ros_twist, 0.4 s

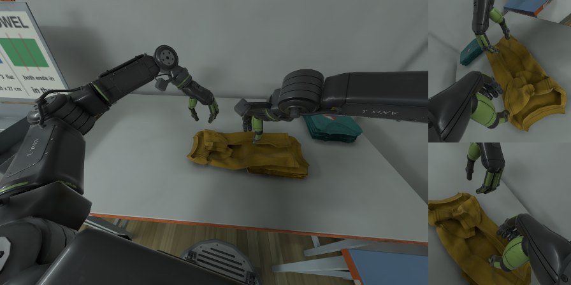R 459 -3 133, 0 -1 -100, 88 47 -1, 44, tips 15 17 124, 21 76 125, 4 76 125, -13 77 122, -27 79 109. L 510 179 121, 0 -1 -100, -15 99 -1, 36, tips 15 -21 124, 21 -72 125, 4 -73 125, -13 -73 122, -28 -74 109. Base. Camera 99 22 460, 65 18 -73, 27 -96 0

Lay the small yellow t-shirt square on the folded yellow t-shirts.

right_twist: {linear: {x: -0.049, y: 0.110, z: -0.014}, angular: {x: -0.01, y: 0.00, z: 0.57}}
right_gripper: {position: 0.044}
right_thumb: {thumb_x: 0.000, thumb_y: 0.000, thumb_z: 0.000}
right_index: {index_x: 0.000, index_y: 0.000, index_z: 0.000}
right_middle: {middle_x: 0.000, middle_y: 0.000, middle_z: 0.000}
right_ring: {ring_x: 0.000, ring_y: 0.000, ring_z: 0.000}
right_little: {little_x: 0.000, little_y: 0.000, little_z: 0.000}
left_twist: {linear: {x: 0.021, y: 0.010, z: -0.012}, angular: {x: 0.00, y: 0.01, z: -0.01}}
left_gripper: {position: 0.036}
left_thumb: {thumb_x: 0.000, thumb_y: 0.000, thumb_z: 0.000}
left_index: {index_x: 0.000, index_y: 0.000, index_z: 0.000}
left_middle: {middle_x: 0.000, middle_y: 0.000, middle_z: 0.000}
left_ring: {ring_x: 0.000, ring_y: 0.000, ring_z: 0.000}
left_little: {little_x: 0.000, little_y: 0.000, little_z: 0.000}
cmd_vel: {linear: {x: 0.000, y: 0.000}, angular: {z: 0.000}}
